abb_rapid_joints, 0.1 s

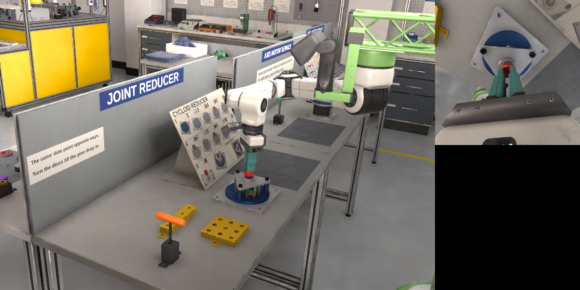R joints 48 82 -93 123 -98 92 40, 659 78 961, 0 0 -100, 58 -82 0, 13. Torso joints 431. Base. Camera 364 1418 1570, 27 -89 -36, -95 -31 4
MoveAbsJ [47.9,81.7,-92.6,123.4,-98.4,92.5,40.1], vmax, fine, tool0;
g_MoveTo 12.6;
Set_torso [431.3];
Set_base [0.0,0.0,0.0];

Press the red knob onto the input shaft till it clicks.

MoveAbsJ [47.9,80.9,-94.1,123.0,-99.9,91.8,39.8], vmax, fine, tool0;
Set_base [0.1,0.0,0.0];
